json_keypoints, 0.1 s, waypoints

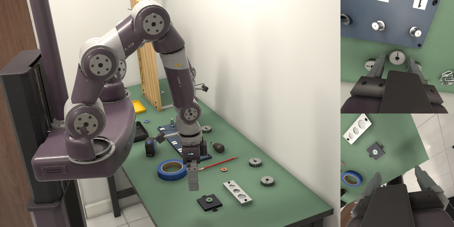R 331 -114 177, 0 0 -100, 0 -100 0, 94. L 313 555 31, -1 -1 -100, -37 93 0, 62. Base. Camera 374 -1259 933, -7 90 -43, 99 3 -10
{"right": {"points": [331.0, -113.5, 296.9, 330.8, -56.6, 176.8, 330.8, -170.6, 177.0]}, "left": {"points": [314.3, 556.1, 151.4, 298.1, 593.1, 31.3, 328.6, 517.4, 31.6]}, "base": [0.0, 0.0, 0.000]}

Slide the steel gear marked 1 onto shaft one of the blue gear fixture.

{"right": {"points": [331.1, -113.3, 296.8, 330.9, -56.3, 176.8, 331.0, -170.3, 176.9]}, "left": {"points": [313.9, 555.8, 138.0, 290.0, 588.9, 18.0, 336.6, 522.0, 18.0]}, "base": [0.0, 0.3, 0.000]}
